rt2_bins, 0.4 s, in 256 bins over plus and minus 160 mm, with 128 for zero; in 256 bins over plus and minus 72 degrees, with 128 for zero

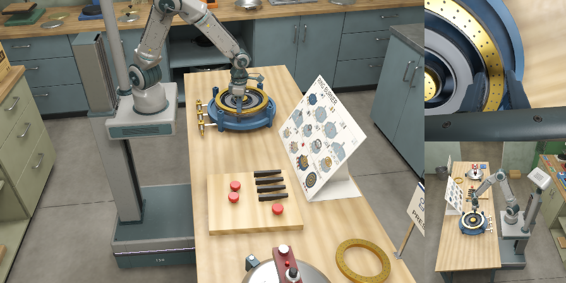R 453 -95 112, 0 -1 -100, -22 -98 2, 27. Base. Camera 313 -1391 922, 1 80 -60, 100 -5 -5

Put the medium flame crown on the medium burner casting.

0 128 128 183 128 128 138 192 128 128 128
